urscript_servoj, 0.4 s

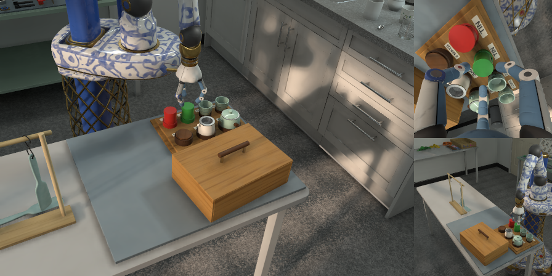R joints 26 27 -9 139 15 15 -116, 306 -166 130, -1 0 -100, 37 93 0, 55, tips 0 -35 147, 31 18 147, -31 18 147. Torso joints 590. Base. Camera 600 -1364 979, -13 75 -64, 97 22 6
servoj([0.4452, 0.4642, -0.1573, 2.4313, 0.2595, 0.2647, -2.0250])
rq_move(157)
set_thumb([0.000, -0.035, 0.147])
set_index([0.031, 0.018, 0.147])
set_middle([-0.031, 0.018, 0.147])
set_torso([0.590])
set_base([0.000, 0.000, 0.0000])

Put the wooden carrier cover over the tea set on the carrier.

servoj([0.4030, 0.4696, -0.2446, 2.2927, 0.2720, 0.4102, -1.8887])
rq_move(169)
set_thumb([0.000, -0.033, 0.147])
set_index([0.029, 0.016, 0.147])
set_middle([-0.029, 0.016, 0.147])
set_base([0.000, 0.000, 0.0001])
